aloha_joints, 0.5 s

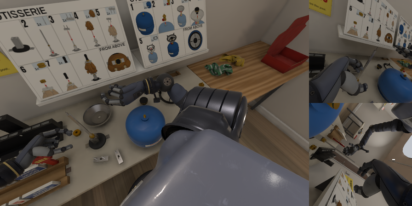R joints -20 28 25 138 103 -54 -138, 416 -214 314, 96 27 0, -27 96 0, 34, tips 14 22 125, 24 71 125, 6 72 125, -10 40 66, -21 39 60. L joints 43 43 -59 105 101 -38 21, 460 0 202, -43 -75 -51, -86 51 -3, 41, tips 14 -19 125, 24 -75 126, 6 -75 125, -10 -40 66, -21 -39 59. Torso joints 710. Base. Head -55 53. Camera 93 -60 654, 35 -49 -80, -82 -57 0
[0.754, 0.746, -1.022, 1.830, 1.769, -0.666, 0.358, 0.43, 0.014, -0.019, 0.125, 0.024, -0.075, 0.126, 0.006, -0.075, 0.125, -0.010, -0.040, 0.066, -0.021, -0.039, 0.059, -0.350, 0.492, 0.438, 2.417, 1.791, -0.940, -2.408, 0.35, 0.014, 0.022, 0.125, 0.024, 0.071, 0.125, 0.006, 0.072, 0.125, -0.010, 0.040, 0.066, -0.021, 0.039, 0.060, 0.710, 0.000, 0.000, 0.000, -0.960, 0.924]

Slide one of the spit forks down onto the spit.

[0.839, 0.735, -1.168, 1.903, 1.453, -0.754, 0.394, 0.48, 0.015, -0.017, 0.125, 0.024, -0.077, 0.126, 0.006, -0.077, 0.125, -0.010, -0.040, 0.066, -0.021, -0.039, 0.059, -0.350, 0.492, 0.438, 2.417, 1.791, -0.939, -2.407, 0.36, 0.015, 0.022, 0.125, 0.024, 0.071, 0.125, 0.006, 0.072, 0.125, -0.010, 0.040, 0.066, -0.021, 0.039, 0.060, 0.710, 0.000, 0.000, 0.000, -0.960, 0.924]
